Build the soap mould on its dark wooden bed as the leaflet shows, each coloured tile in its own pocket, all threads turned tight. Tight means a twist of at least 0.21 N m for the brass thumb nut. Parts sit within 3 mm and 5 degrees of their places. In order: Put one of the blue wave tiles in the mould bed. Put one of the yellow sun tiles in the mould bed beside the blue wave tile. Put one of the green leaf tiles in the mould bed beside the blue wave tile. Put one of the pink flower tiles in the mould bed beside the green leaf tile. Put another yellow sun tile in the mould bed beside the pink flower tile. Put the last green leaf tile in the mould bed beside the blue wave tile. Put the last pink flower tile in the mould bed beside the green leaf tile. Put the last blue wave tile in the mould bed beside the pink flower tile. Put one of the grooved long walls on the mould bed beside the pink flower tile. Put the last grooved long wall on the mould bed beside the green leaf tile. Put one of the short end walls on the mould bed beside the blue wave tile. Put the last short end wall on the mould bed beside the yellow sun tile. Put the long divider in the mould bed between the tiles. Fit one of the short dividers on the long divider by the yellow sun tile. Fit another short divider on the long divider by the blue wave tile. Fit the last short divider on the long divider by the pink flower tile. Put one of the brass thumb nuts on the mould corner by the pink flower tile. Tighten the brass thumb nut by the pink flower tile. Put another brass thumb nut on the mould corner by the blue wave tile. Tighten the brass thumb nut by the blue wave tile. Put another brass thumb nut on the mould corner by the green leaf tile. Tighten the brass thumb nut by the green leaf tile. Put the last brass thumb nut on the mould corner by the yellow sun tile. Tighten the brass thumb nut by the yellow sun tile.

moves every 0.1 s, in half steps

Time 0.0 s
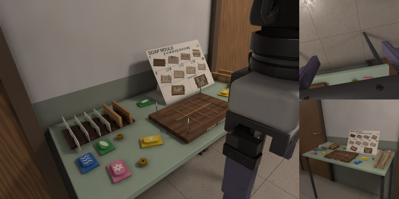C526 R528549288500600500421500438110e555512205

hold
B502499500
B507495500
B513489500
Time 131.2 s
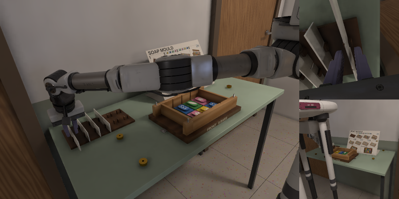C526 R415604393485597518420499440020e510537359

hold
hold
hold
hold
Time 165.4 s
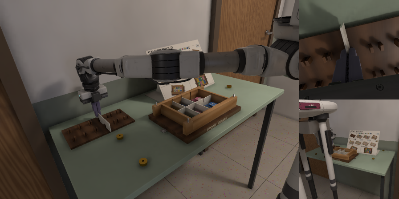C526 R431604427500600500580500560002e507537379

R502462499
R510428501
R526406506
R559408511
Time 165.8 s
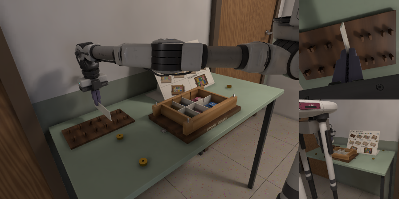C526 R435589428499600500580501560002e508530376

R591430516
R614460520
R623482521
R627496524
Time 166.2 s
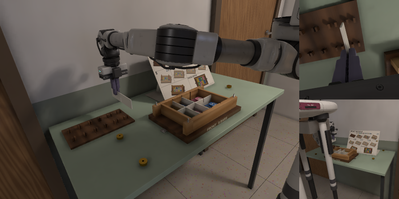C526 R455582431499600500580501560002e512520360

R628500526
R628502526e513490465
R627502524
R627500524
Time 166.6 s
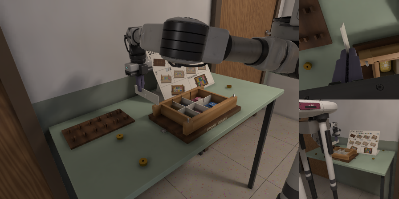C526 R486582437499600500580500560002e515517352

R628500526
R629500527
R628502526
R628502526
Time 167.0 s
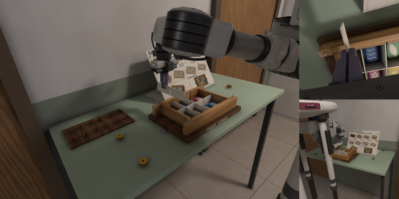C526 R512581442500600500580500560002e516513351

R628502526
R628502526
R624506526
R608512523e488496552
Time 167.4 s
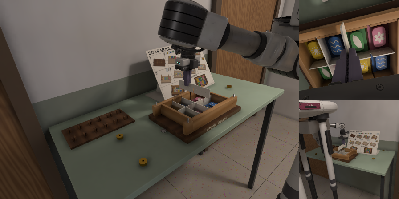C526 R538582446500600500580500560002e515509359

R588518518
R557520512
R529520507
R509512504
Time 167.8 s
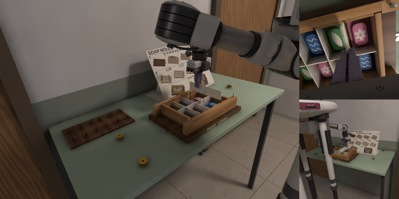C526 R549586448500600500580499560002e513509367

R503506501
hold
hold
hold
R497504499
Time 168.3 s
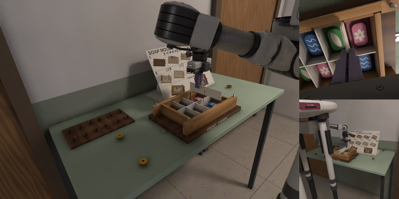C526 R549587448501600501580499560002e513509367

R497508499
R499512498
R500512500
R500512500
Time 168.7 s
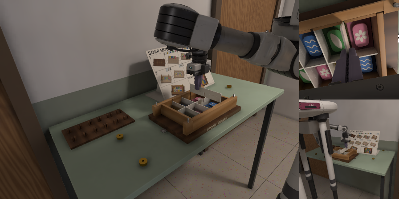C526 R549589448501600500580499560002e513510367

R500512500
R500512500
R498512501
R498512501
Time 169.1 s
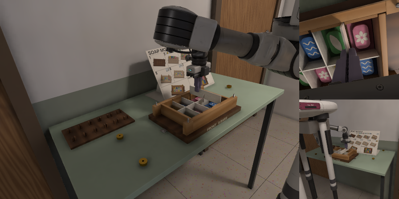C526 R549591448501600500580499560002e512512368

R498512501
R500512500
R500510500
R500510500
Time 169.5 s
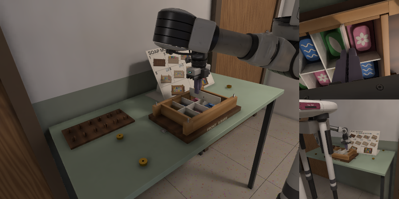C526 R549594448501600500580499560002e512513368

R500512500
R500514500
R500512500
R500512500
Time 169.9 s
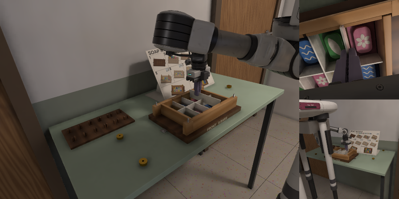C526 R549597448501600500580499560002e511514369

R500512500
R500512500
R500512500
R500512500
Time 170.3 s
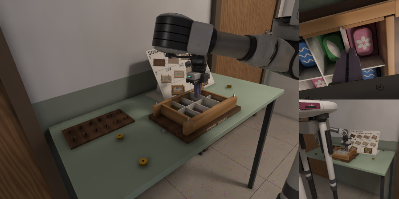C526 R549599448501600501580499560002e511515370

R500510500
R500510500
R500512500
R500512500
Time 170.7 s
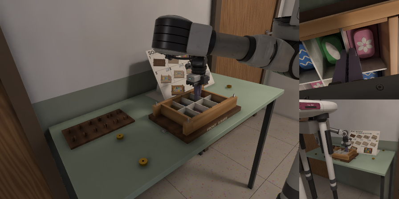C526 R549602448501600500580499560002e511516370

hold
R500500500
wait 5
R500500500500500500513
hold
hold
hold
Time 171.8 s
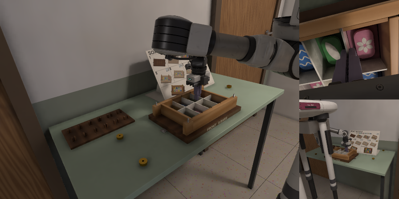C526 R549602448501600500580499560006e511517370

hold
hold
hold
hold
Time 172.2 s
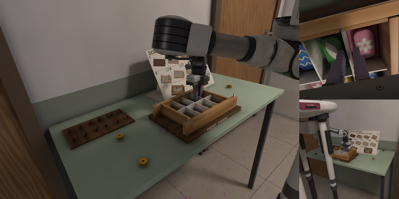C526 R549602448501600500580499560015e511517370

hold
R500482500
R501460502
R509430513499506503500
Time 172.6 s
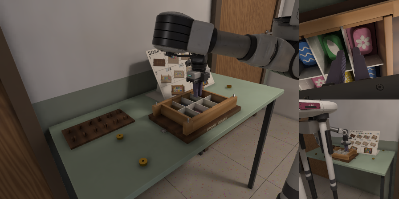C526 R549598448501600501580499560015e511514370

R521412530499512503524
R539422563500526504500
R556448590501538506500e495510615
R568474607500546509500e497530645
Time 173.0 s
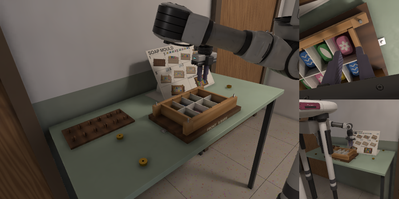C526 R558582463496600501591503542032e512509383

R570492612500546509500
R570498612499546510500
R570500612499546510500
R570500612499548510500
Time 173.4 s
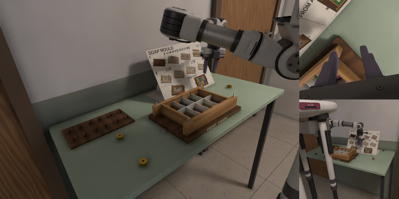C526 R572582486490599502599510509039e518511414

R569500613499548510500
R570500612497546511500
R569500613497548511500
R563500616495552512500
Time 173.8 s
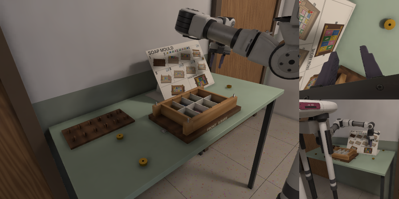C526 R587582510483598504595517474039e534513439

R552500620492558514500
R534500625489570517500
R510500627486580521500
R477500620483590523500
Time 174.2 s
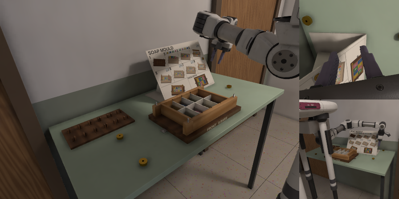C526 R593581536472596506566523428039e555517458

R450500612477594524500
R431506604473594526500
R424514599471594527500
R429544582472580524500
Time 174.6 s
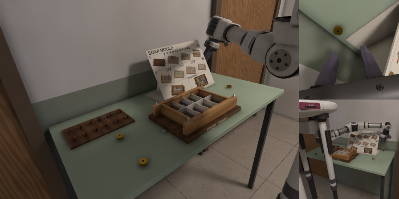C526 R580583557460591509502511401039e572523466

R442578561479560520500
R462598539487538514500
R478596521493520508500
R489574508
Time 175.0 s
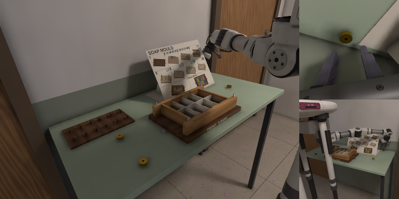C526 R574602564455589510478500402039e584537470

R493548504
R496524502
R497510499
hold
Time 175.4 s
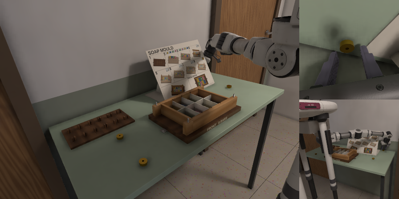C526 R574607564455588511478500402039e585541470

hold
R494510506
R490522508
R494530506
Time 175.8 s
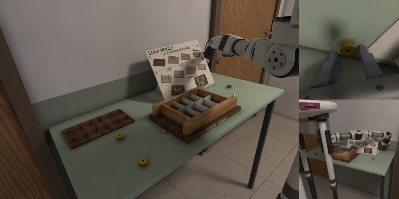C526 R572609565455589511478500402039e588543470

R496524502
R498514501
hold
hold
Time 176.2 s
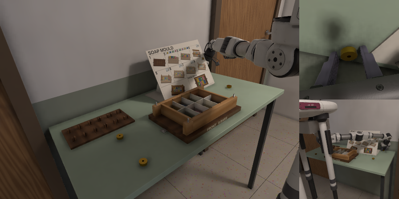C526 R572612566455588511478500402039e591546471

R500500500500500500474
hold
hold
hold
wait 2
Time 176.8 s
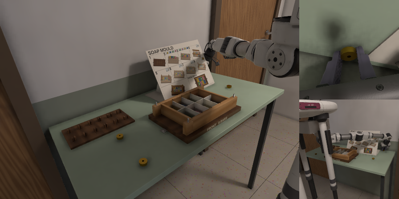C526 R572612566455588511478500402027e591546471

hold
hold
R500482500
R500460500
R502426499504496498500
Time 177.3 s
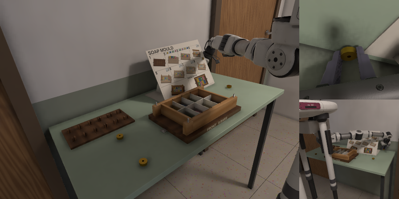C526 R572607566455588511478501402027e589543471

R509402495506488494500
R518386488516470487500
R531392481525448479500
R540428473533424473500
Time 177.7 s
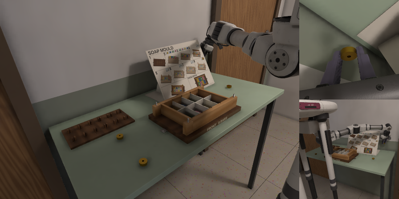C526 R577584563461591512507516402027e579528469

R551468468538408465500
R556494465537400464500
R556498465533398461500
R556502465530396459500
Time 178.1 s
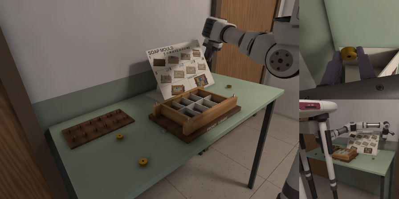C526 R587583556475596515567528431027e567523464

R551502463525394459500
R540502453520394457500
R526502443514394456500
R503500426512394455500
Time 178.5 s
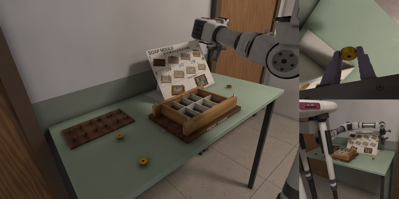C526 R595583545495598519599503511027e553522458

R482500409507396455500
R459500397501402456500
R445500391496410459500
R437500389492416461500e400516384
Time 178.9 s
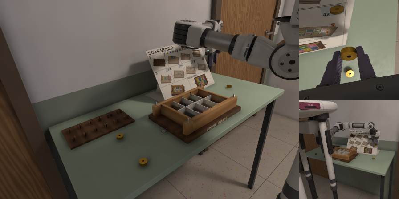C526 R587583523511597522566476571027e531523439

R437500389490420462500
R435502390488422461500
R435502390485422460500
R434500388482422459500
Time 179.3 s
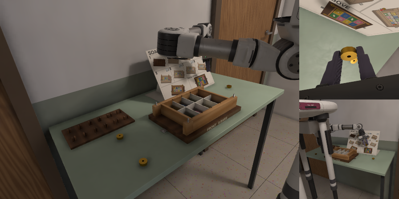C526 R574583500525594524508473596027e514526412

R435500390481424460500
R440502398480432463500
R448506410480440468500
R458512427483452473500
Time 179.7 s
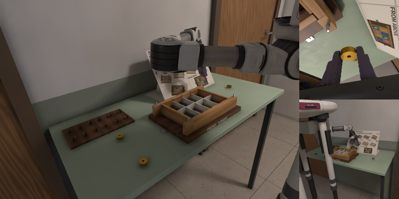C526 R563583481535590526462488592027e508530383

R467516443486462478500e503522426
R479520466491478487500e502520453
R489522483494490494500e501518481
R495514496496496497500e500508496
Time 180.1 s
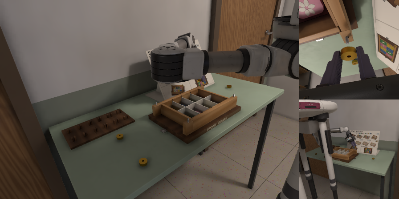C526 R559587473540588527445499584027e508534372

R499506498
hold
hold
hold
R498504501
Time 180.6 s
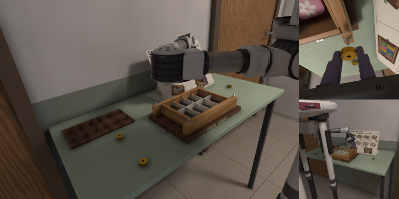C526 R558587473540588526444500583027e508535371

R498510501
R499512503
R501512502
R500512500
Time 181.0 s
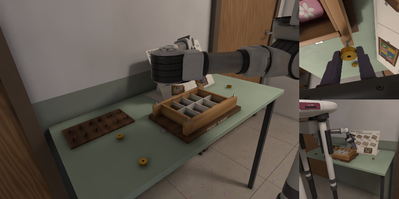C526 R558590473540588526444500583027e508536372

R500512500
R500512500
R500514500
R500500500500500500500
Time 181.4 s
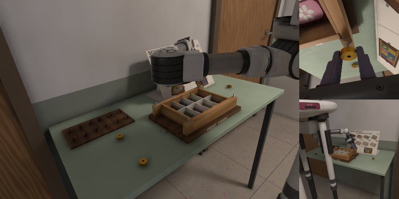C526 R558591473540588527445500583027e508537371

hold
R501498502
hold
hold
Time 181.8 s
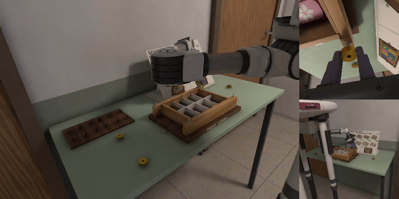C526 R558591473540588527444500583025e508536372

hold
R500496500
R500490500
R500488500
R500490500
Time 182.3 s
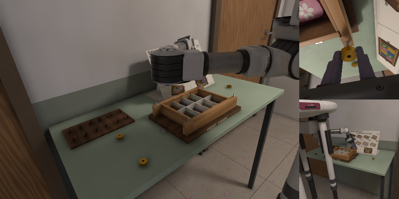C526 R558589473540588527444500583025e508535372

R500494500
hold
hold
R500500500497500506500
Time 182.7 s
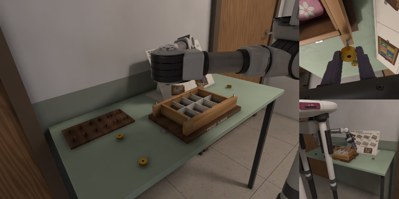C526 R558588473540588527444500583025e508535372

R501502502493500513500
R503502501491500516500
R505502502488500520500
R503502501490500519500
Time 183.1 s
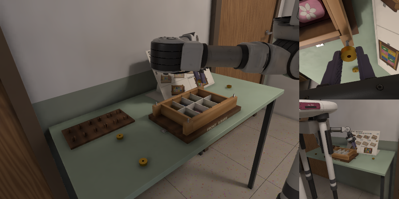C526 R559589473530593521444499583025e508528377

R501502502493500513500
R500500500
hold
hold
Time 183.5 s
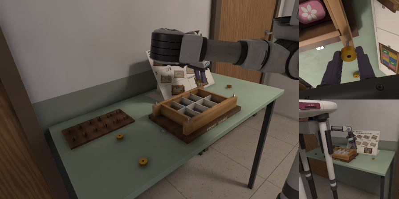C526 R559589474524595518445498583025e508524381

hold
R500502500
R499506498
R499508498
R499510498
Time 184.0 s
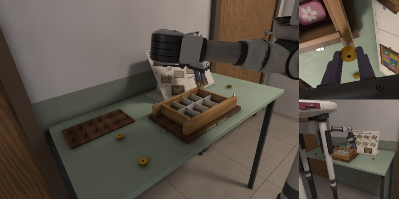C526 R559590473524595518445498583025e508525380

R500512500
R500512500
R500514500
R500500500
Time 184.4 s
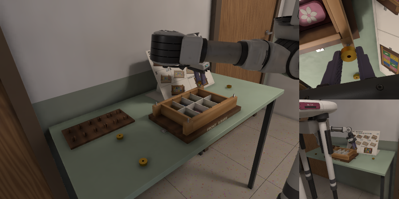C526 R559591473525595519444498583025e508525380

hold
hold
hold
hold
hold
